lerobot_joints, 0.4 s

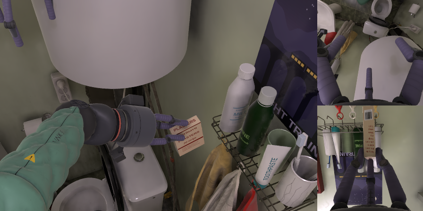R joints -8 -38 24 138 -95 55 77, 364 -361 1422, 62 -59 -51, 41 80 -44, 25. L joints -50 18 -7 81 -13 103 48, 340 -34 1614, 0 0 -100, 0 100 0, 102. Torso joints 466. Camera -39 -480 1960, 62 26 -74, 39 -92 1
{"right_j1.pos": -8.5, "right_j2.pos": -37.7, "right_j3.pos": 24.4, "right_j4.pos": 138.3, "right_j5.pos": -94.6, "right_j6.pos": 55.1, "right_j7.pos": 76.5, "right_grip.pos": 25, "left_j1.pos": -49.7, "left_j2.pos": 18.4, "left_j3.pos": -7.1, "left_j4.pos": 80.8, "left_j5.pos": -13.2, "left_j6.pos": 103.2, "left_j7.pos": 48.4, "left_grip.pos": 100, "t1.pos": 466.1}

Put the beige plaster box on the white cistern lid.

{"right_j1.pos": 2.2, "right_j2.pos": -36.5, "right_j3.pos": 44.4, "right_j4.pos": 138.2, "right_j5.pos": -119.5, "right_j6.pos": 49.3, "right_j7.pos": 101.7, "right_grip.pos": 13, "left_j1.pos": -49.8, "left_j2.pos": 18.4, "left_j3.pos": -7.2, "left_j4.pos": 80.9, "left_j5.pos": -13.2, "left_j6.pos": 103.2, "left_j7.pos": 48.5, "left_grip.pos": 100, "t1.pos": 465.9}
